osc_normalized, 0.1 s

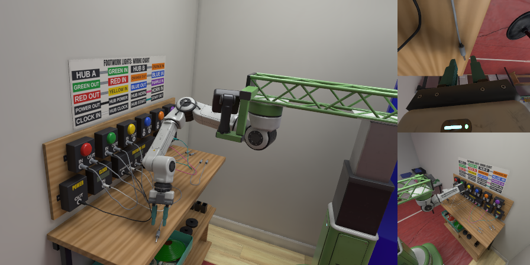R 625 325 61, -14 40 -91, -94 -34 0, 33. Base. Camera 210 1095 753, 32 -89 -33, -92 -37 9

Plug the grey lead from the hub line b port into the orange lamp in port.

[-0.001, 0.007, -0.065, 0.000, 0.000, 0.000, 0.31, 0.000, 0.000, 0.000]
